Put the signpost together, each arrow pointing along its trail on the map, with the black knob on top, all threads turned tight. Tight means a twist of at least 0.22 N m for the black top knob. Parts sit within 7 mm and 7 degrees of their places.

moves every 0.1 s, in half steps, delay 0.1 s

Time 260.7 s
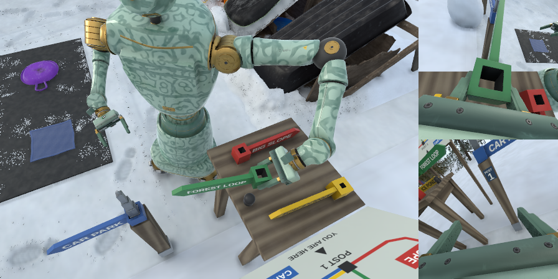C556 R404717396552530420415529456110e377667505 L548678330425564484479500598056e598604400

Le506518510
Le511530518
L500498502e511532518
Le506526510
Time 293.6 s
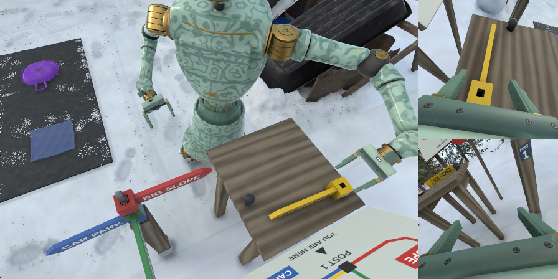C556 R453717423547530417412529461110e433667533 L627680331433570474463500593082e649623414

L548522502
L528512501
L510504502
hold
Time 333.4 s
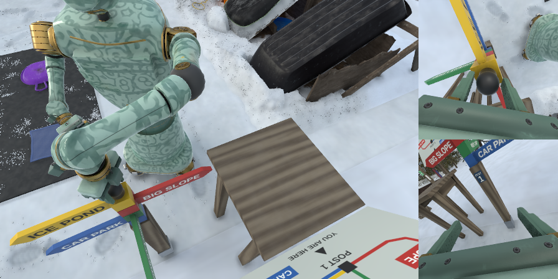C556 R369717390565530431424529441110e323667492 L443651309500600500507500600054e493599362

L500498502500390500500
L500498502500390500500
L500498500500390498500
L500500500500388498500
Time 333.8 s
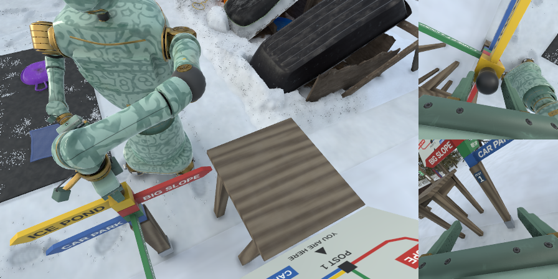C556 R369717390565530431424529441110e323667492 L443651309500600500431500573054e494600361

L500500502500388500500
L502500502500388500500
L502498500500390500500
L500498500500390500500
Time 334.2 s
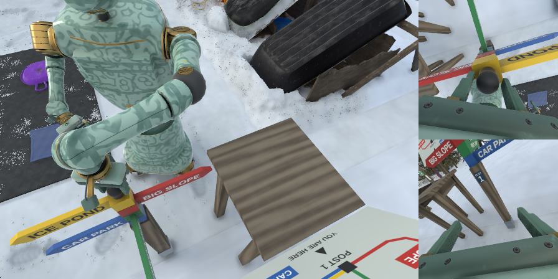C556 R369717390565530431424529441110e323667492 L443651309500600500400500508054e494602361

L500498502500388500500
L500500502500388500500
L500500502500388498500
L500500500500390498500e498518496
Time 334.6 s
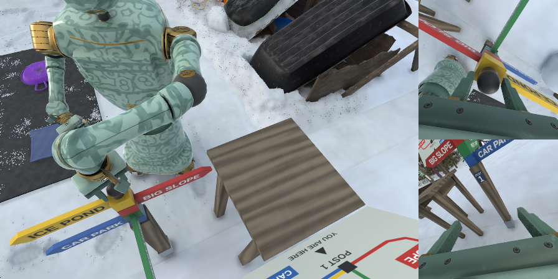C556 R369717390565530431424529441110e323667492 L443651309499600500435500424054e494604360

L498498500500388500500
L500500500500388500500
L500498502500390500500
L500500502500390500500
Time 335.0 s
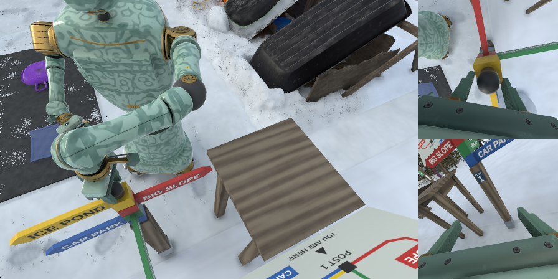C556 R369717390565530431424529441110e323667492 L443651309500600500502500400054e494607360

L500500500500390500500
L500500500500404500482
L500498502500482500500
L500498502500564500500
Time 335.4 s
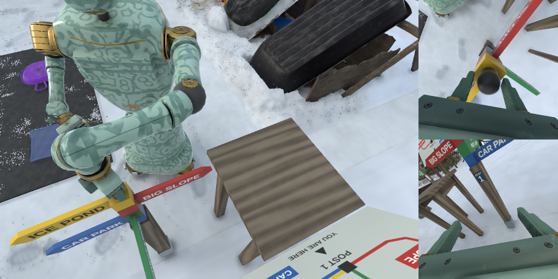C556 R369717390565530431424529441110e323667492 L443651309500600500579500438042e494610359

L500498504500604500500
L500498504500614500500
L500498502500614500495
L500498502500614500500
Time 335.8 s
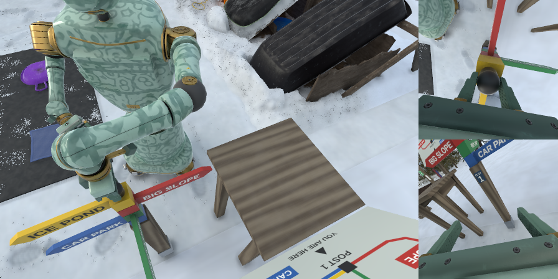C556 R369717390565530431424529441110e323667492 L443651309500600500539500408040e494607360

L500498502500614500500
L500498502500612500500
L500498502500612500500
L500498502500614500500
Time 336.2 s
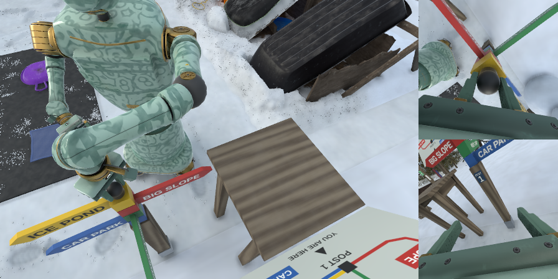C556 R369717390565530431424529441110e323667492 L443651309500600500457500410040e494604360

L500498502500610500500
L500498502500612500500
L500498502500612500500
L498498500500612500500e496498500
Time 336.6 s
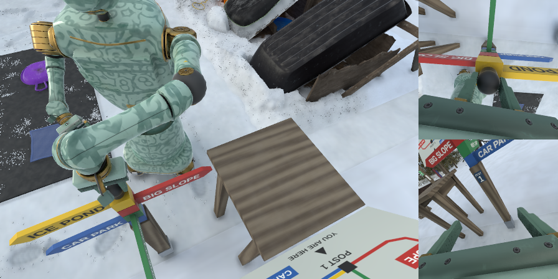C556 R369717390565530431424529441110e323667492 L443651309500600500404500472040e494602361

L498498500500612500500
L498498500500610500500
L498498502500612500500
L498498502500612502500
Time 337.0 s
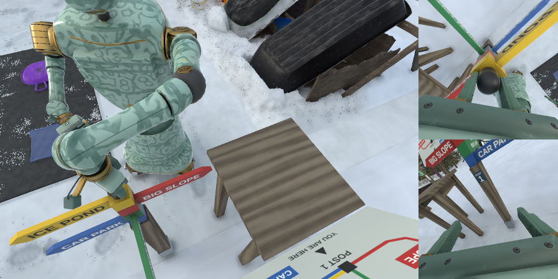C556 R369717390565530431424529441110e323667492 L444651309500600500420500561040e493600361

L498498502500612502500
L498498502500612502500
L498498502500612500500
L496498502500610500500
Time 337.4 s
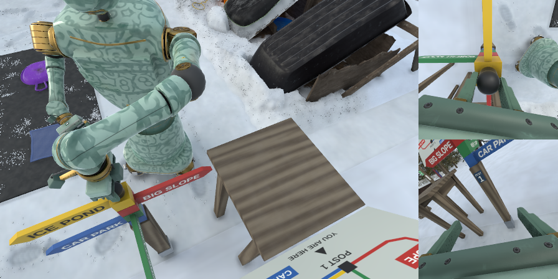C556 R369717390565530431424529441110e323667492 L444651309500600500492500600040e493598362

L496498502500612500500
L496500502500614502500
L498500504500612502500
L498500504500602500500
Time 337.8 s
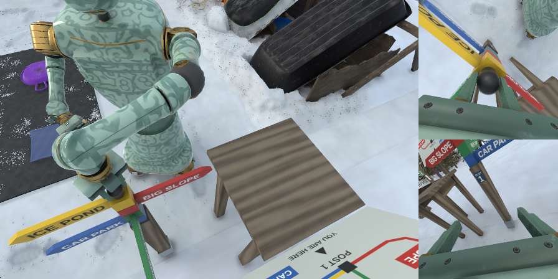C556 R369717390565530431424529441110e323667492 L444651309500600500569500573040e493597362

L498498504500566500500
hold
hold
hold
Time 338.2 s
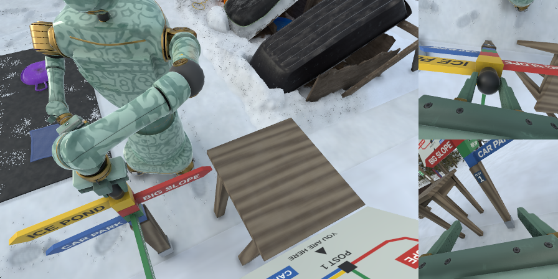C556 R369717389565530431424529441110e323667492 L444651308500600500595500531040e493596362

L500498502500500500500
hold
hold
hold
L500498502500500500500
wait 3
L500498502500452500513
L498498504500406500500
